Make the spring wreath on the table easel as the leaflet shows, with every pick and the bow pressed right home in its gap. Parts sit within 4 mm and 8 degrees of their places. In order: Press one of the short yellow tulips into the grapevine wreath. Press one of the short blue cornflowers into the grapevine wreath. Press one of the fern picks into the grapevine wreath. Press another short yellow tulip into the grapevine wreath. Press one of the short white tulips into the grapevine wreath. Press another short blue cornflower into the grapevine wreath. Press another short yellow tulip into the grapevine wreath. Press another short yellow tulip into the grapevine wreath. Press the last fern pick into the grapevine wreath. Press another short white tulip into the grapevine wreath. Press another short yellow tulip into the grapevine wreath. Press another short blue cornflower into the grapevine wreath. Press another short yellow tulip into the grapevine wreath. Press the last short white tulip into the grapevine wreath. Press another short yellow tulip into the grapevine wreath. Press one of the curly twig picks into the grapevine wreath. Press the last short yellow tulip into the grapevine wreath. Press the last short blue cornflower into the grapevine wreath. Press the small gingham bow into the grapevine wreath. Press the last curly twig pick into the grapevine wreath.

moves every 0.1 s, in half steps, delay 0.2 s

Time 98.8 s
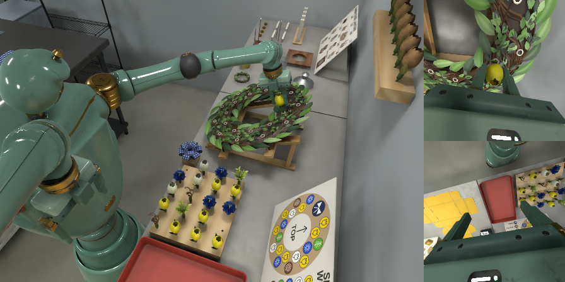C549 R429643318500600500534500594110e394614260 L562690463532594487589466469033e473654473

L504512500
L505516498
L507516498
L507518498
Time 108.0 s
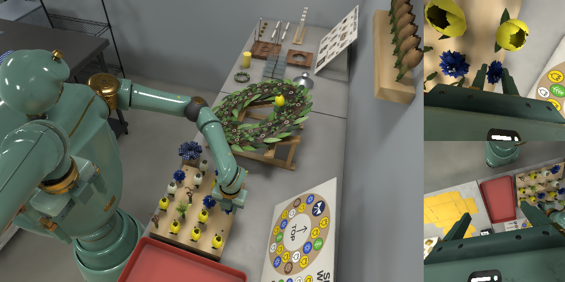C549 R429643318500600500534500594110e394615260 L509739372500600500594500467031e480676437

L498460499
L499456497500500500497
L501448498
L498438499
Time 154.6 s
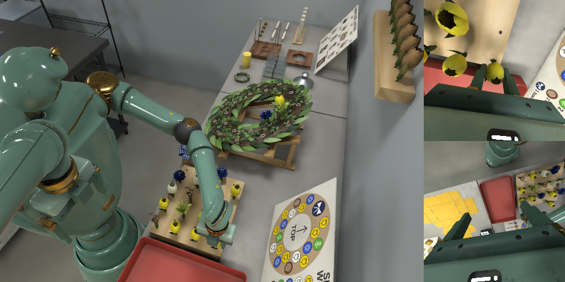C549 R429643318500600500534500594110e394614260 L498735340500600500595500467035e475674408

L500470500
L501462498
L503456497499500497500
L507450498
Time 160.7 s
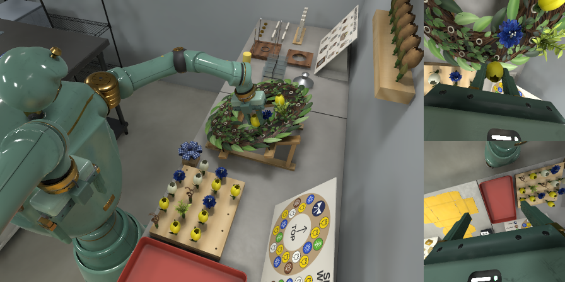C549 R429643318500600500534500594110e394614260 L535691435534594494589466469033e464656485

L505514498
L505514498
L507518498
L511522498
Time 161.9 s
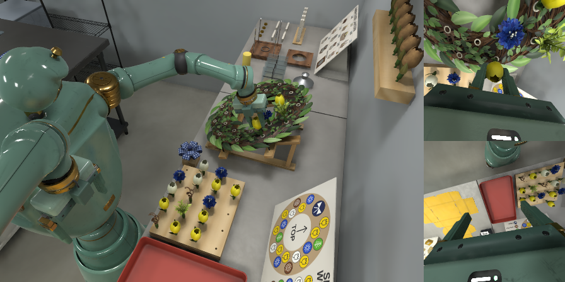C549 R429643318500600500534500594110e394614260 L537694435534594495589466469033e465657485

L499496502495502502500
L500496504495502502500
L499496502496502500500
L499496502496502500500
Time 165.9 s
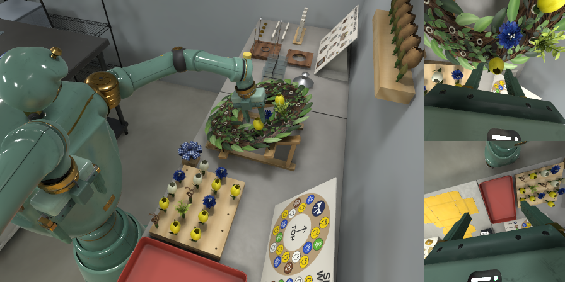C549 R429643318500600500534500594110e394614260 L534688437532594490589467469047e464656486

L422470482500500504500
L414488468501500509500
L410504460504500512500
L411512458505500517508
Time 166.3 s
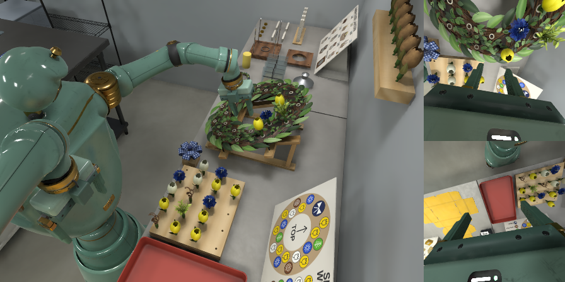C549 R429643318500600500534500594110e394614260 L521680435531595491589468469047e459652491

L412516457506500519500
L414518455505500521500
L417524454505502521500
L420532456505502521500
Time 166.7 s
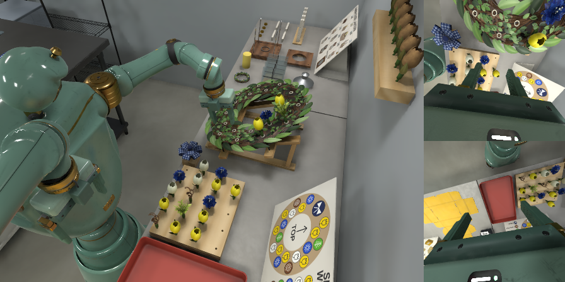C549 R429643318500600500534500594110e394614260 L503683426520598494592479468055e459650491

L432548464507500522500
L445564471508500520500
L466580483506500519500
L481590493503500516500
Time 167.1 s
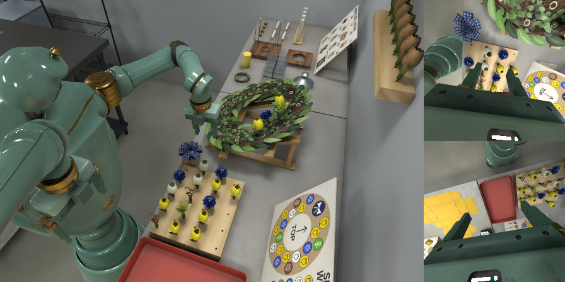C549 R429643318500600500534500594110e394614260 L488691418507600498594493467055e463650487

L494592500502500511500
L498588499502500507500
L501578498500500504500
L502568501
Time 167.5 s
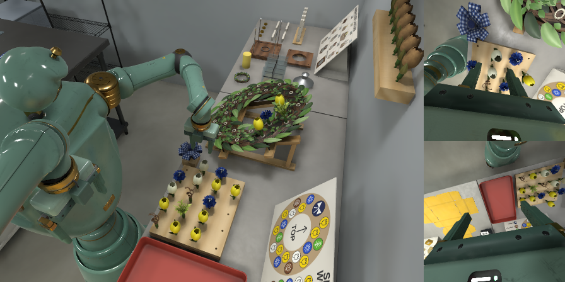C549 R429643318500600500534500594110e394614260 L485709417497600501594504467055e465657485

L502558501
L500550500
L499544497
L500540500
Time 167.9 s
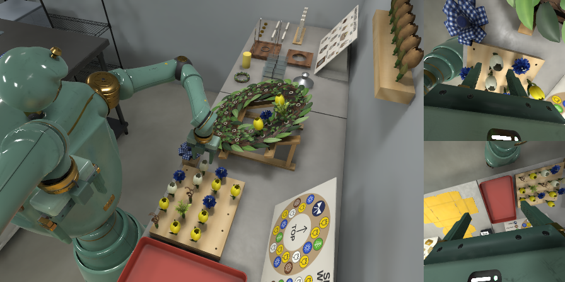C549 R429643318500600500534500594110e394614260 L485723416495600501594505467055e464664484

L500536500
L499530502
L497522501
L498514499
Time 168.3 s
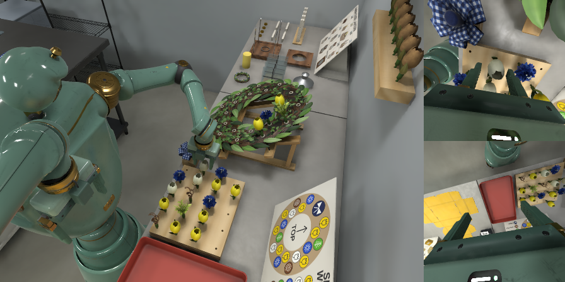C549 R429643318500600500534500594110e394614260 L485732416495600501594505467055e464668483

L500508500
hold
hold
hold
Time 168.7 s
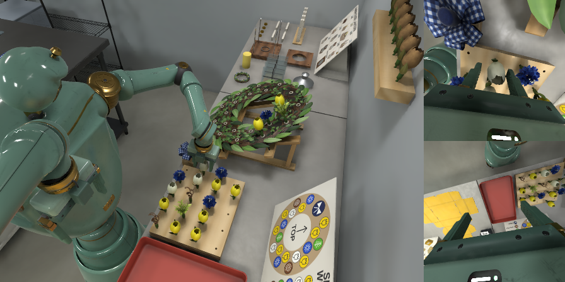C549 R429643318500600500534500594110e394614260 L485734416495600501594505467055e464670483

L498498499500500500495
hold
L500498500500500500495
hold
L500500500500500500495
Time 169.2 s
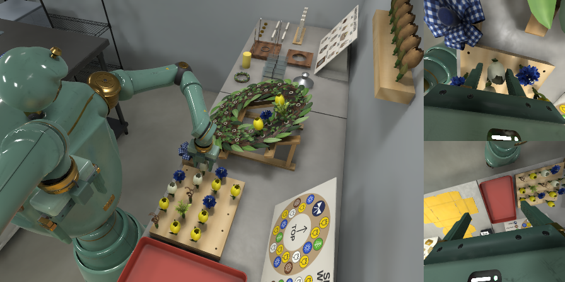C549 R429643318500600500534500594110e394614260 L485734416495600501594505467046e464670483

hold
L497500501500500500495
hold
L500498500500500500495
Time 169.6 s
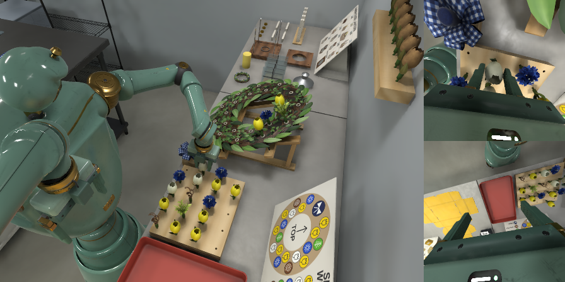C549 R429643318500600500534500594110e394614260 L485734416495600501594505467036e464670483

L500498500
L500498500500500500495
hold
L500500500501500498495
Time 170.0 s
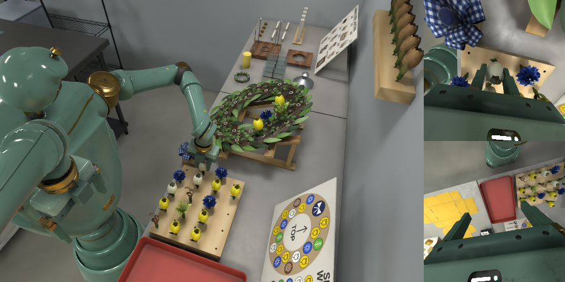C549 R429643318500600500534500594110e394614260 L485734416495600501594506467034e464670483

hold
hold
hold
L502492501
L502484501
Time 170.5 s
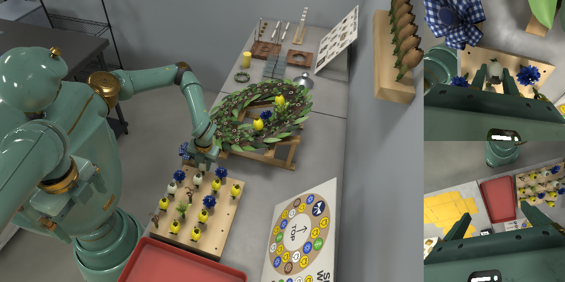C549 R429643318500600500534500594110e394614260 L485734416495600502594505467034e464670483

L499472502
L499464502
L500458500501500498504
L503454499
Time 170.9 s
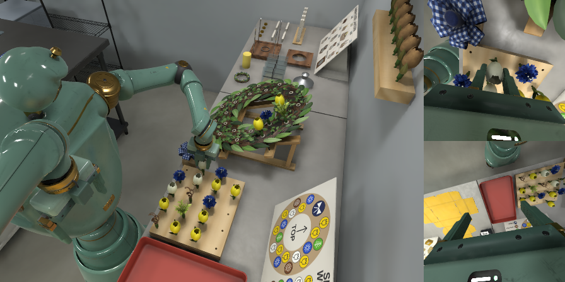C549 R429643318500600500534500594110e394614260 L485731417495600501594506467033e464669483

L501444496
L499432497
L498418499
L499408502
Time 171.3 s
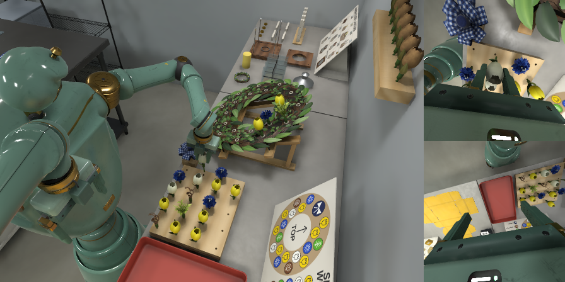C549 R429643318500600500534500594110e394614260 L485720416496600502594505467033e464664484

L501404503500500500500
L499406502499500497500
L494404504498500495500
L490404505496500492500
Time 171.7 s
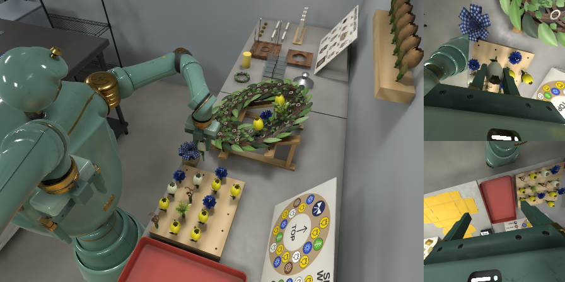C549 R429643318500600500534500594110e394614260 L485701416496600501594504467033e465656484

L494406511496500488500
L503410516497500486500
L515418529495500485500
L526428539495500485500
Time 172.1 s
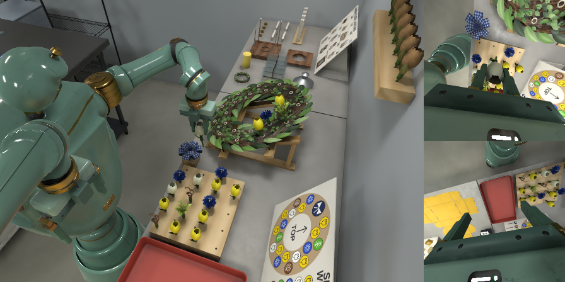C549 R429643318500600500534500594110e394614260 L484682418504600498594496467033e464647486

L536444552494500483500
L544462561494500483500
L550478567495500483500
L553486571495500483500
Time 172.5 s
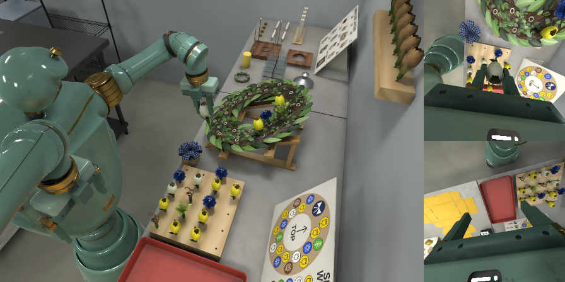C549 R429643318500600500534500594110e394614260 L490668427515599494593484468033e458642491

L553490569495500483500
L556494568495500483500
L561506561497500486500
L564522552496500488500
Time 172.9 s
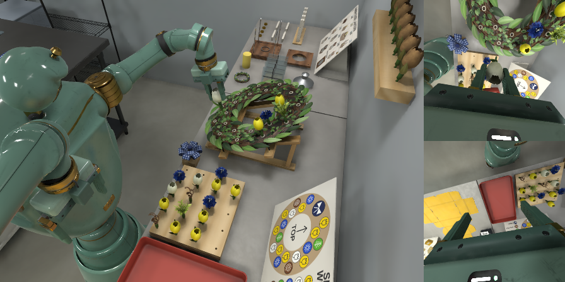C549 R429643318500600500534500594110e394614260 L501665441526596490591473468033e451646498

L563544536
L560560522498500495500
L547564507
L531560497
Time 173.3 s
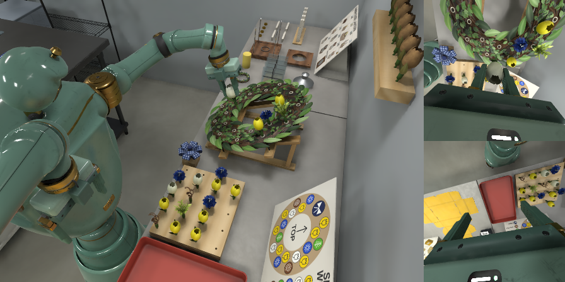C549 R429643318500600500534500594110e394614260 L514671451531594488589466469033e447649501

L522554493
L517546494
L515540493
L513534494
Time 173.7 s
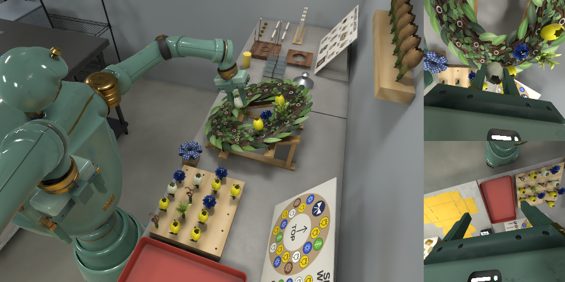C549 R429643318500600500534500594110e394614260 L521683451532594487589465469033e448651500

L508524495
L505514498
L501508498
hold
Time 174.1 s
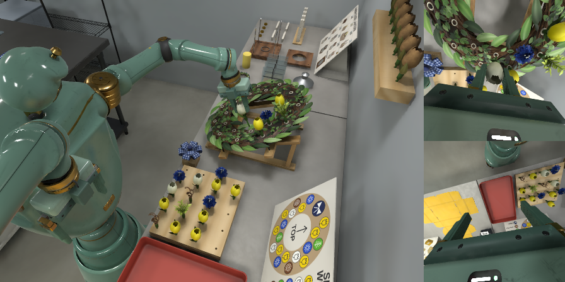C549 R429643318500600500534500594110e394614260 L524690450532594487588465469033e449653500

hold
hold
L500500500
L503506499
L503510497
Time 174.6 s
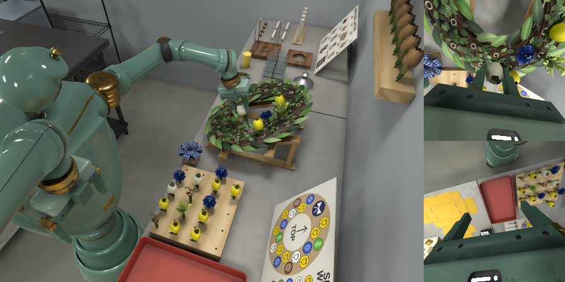C549 R429643318500600500534500594110e394614260 L524691450533594487588465469033e449653499

L503510497
L503508499501500503500
L503508499
L503508497500500500500
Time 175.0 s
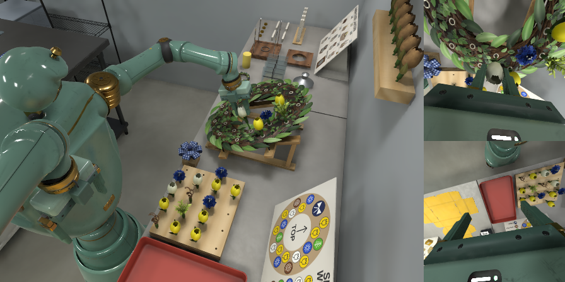C549 R429643318500600500534500594110e394614260 L524693449532594487589465469033e449654499

L503510497
L503510499
L503510499
L503510499
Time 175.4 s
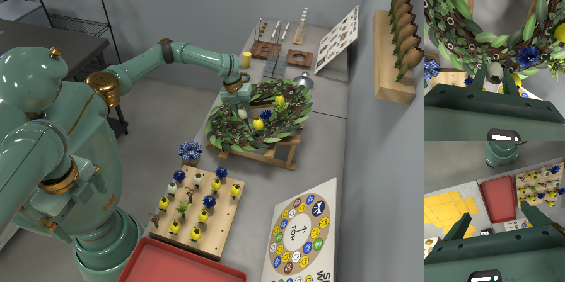C549 R429643318500600500534500594110e394614260 L525695449532594488589466469033e450654498

L503510499
L504510500
L505510498
L505510498
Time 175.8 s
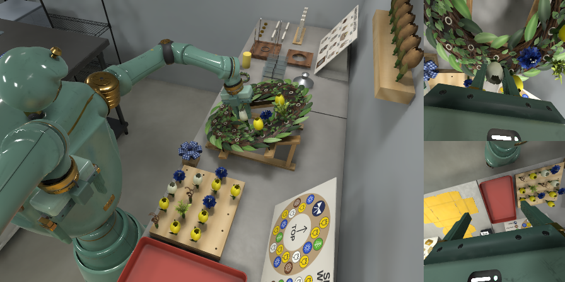C549 R429643318500600500534500594110e394614260 L526697449532594487589466469033e451655498

L505512498
L505514498
L504512500
L504514500
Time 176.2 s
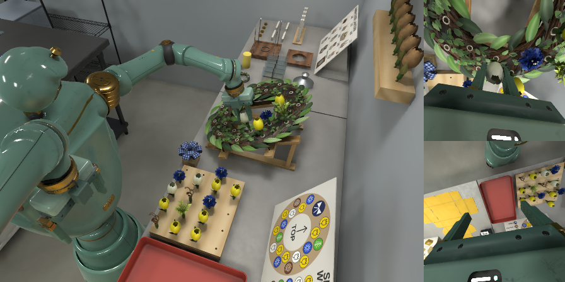C549 R429643318500600500534500594110e394614260 L527699448532594488589466469033e451655498

L507516498e503496497
L507518498
L507516498
L507518498
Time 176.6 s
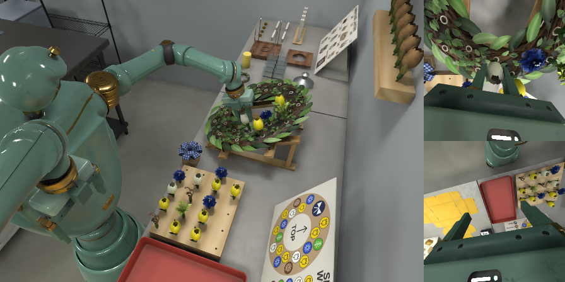C549 R429643318500600500534500594110e394614260 L528701448532594487589466469033e452655497

L507518498
L507516498
L505516498
hold
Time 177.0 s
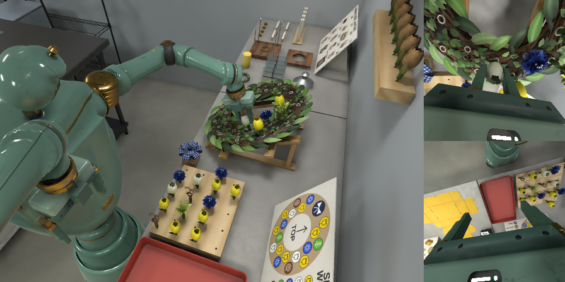C549 R428643318500600500534500594110e394614260 L528702448532594487589466469033e452655497

hold
hold
L504508500
L502502501499500502514
hold
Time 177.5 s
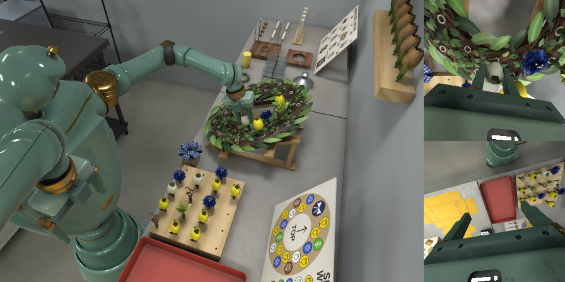C549 R428643318500600500534500594110e394614260 L528702448532594488589466469033e452655497

L500498500
hold
hold
hold
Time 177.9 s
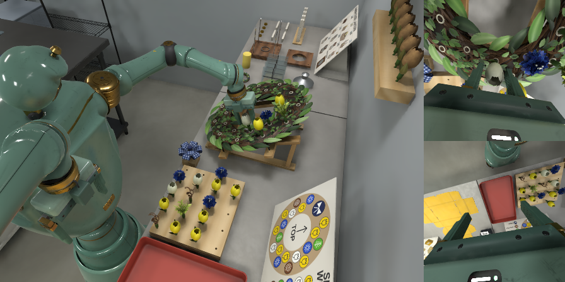C549 R429643318500600500534500594110e394614260 L529703448531594487589466469047e453656497

hold
L496492500
L491484501
L488472504
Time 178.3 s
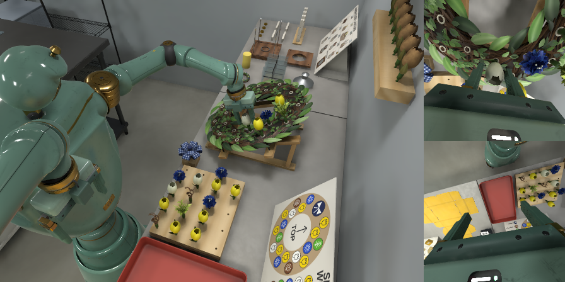C549 R429643318500600500534500594110e394614260 L529703448531594487589466469047e452655497

L483462506
L477450504
L470444500
L461442479
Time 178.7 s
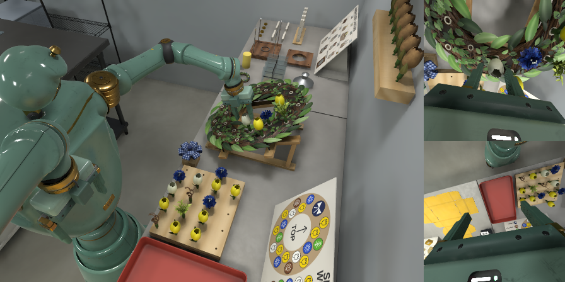C549 R429643318500600500534500594110e394614260 L526696449532594487589466469047e451654498

L453448455501500503500
L453464431504500506500
L454482417505500510500
L457496409504500512500
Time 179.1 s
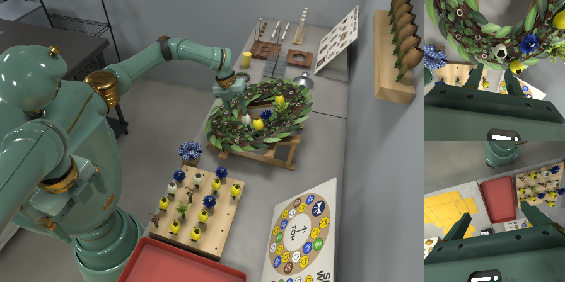C549 R429643318500600500534500594110e394614260 L517685443531594488589467469047e449652499

L459500408505500515515
L461508411506500517500e558484442
L461518415506500519500
L469544429506500519500
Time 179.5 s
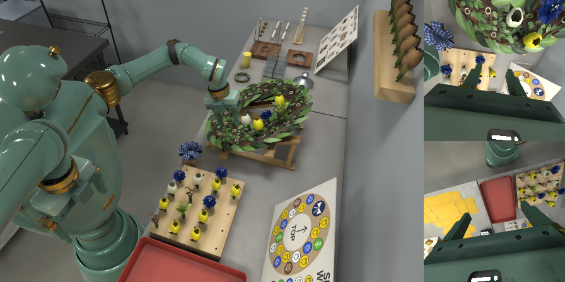C549 R429643318500600500534500594110e394614260 L509684424523597492592476468062e459651491

L477568447506502519500
L487588472506500517500
L493596491505500515500
L496602500504500512500
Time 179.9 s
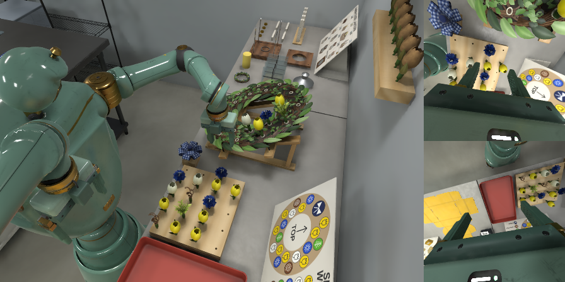C549 R429643318500600500534500594110e394614260 L503695411509600496594490467062e469651480

L497600501503500510500
L500590500502500505500
L502578501501500503500
L502564501
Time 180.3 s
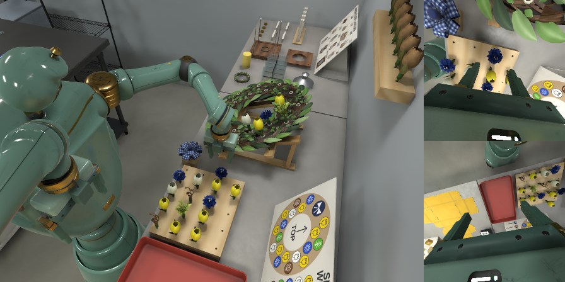C549 R429643318500600500534500594110e394614260 L502716410500600500595500467062e471659476

L500554500
L499546497
L497542497
L498540499
